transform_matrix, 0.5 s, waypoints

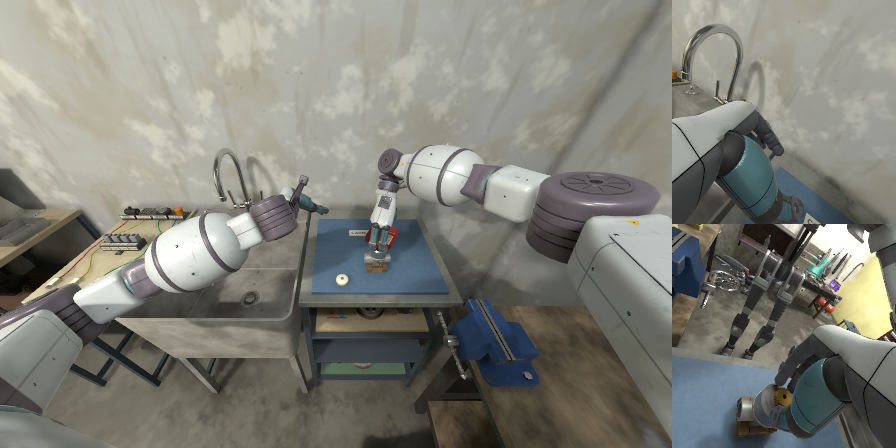R 731 0 141, -1 1 -100, -97 23 1, 29, tips 22 33 153, 34 83 154, 9 83 154. L 736 227 252, 68 -46 -57, -56 -83 1, 44, tips 22 -14 153, 22 -101 154, 8 -54 93. Camera 162 21 655, 76 18 -62, 23 -97 0
right matrix: -0.228 -0.974 -0.006 0.731 -0.974 0.228 0.014 0.000 -0.013 0.009 -1.000 0.141; gripper: 0.029; thumb: 0.022 0.033 0.153; index: 0.034 0.083 0.154; middle: 0.009 0.083 0.154
left matrix: 0.474 -0.557 0.682 0.736 -0.312 -0.830 -0.461 0.227 0.823 0.006 -0.567 0.252; gripper: 0.044; thumb: 0.022 -0.014 0.153; index: 0.022 -0.101 0.154; middle: 0.008 -0.054 0.093

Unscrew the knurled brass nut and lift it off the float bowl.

right matrix: -0.209 -0.978 -0.008 0.732 -0.978 0.208 0.012 0.001 -0.010 0.011 -1.000 0.141; gripper: 0.018; thumb: 0.021 0.040 0.153; index: 0.034 0.075 0.154; middle: 0.009 0.081 0.154
left matrix: 0.474 -0.557 0.682 0.736 -0.313 -0.830 -0.461 0.226 0.823 0.005 -0.567 0.253; thumb: 0.022 -0.013 0.153; index: 0.022 -0.102 0.155; middle: 0.008 -0.055 0.093
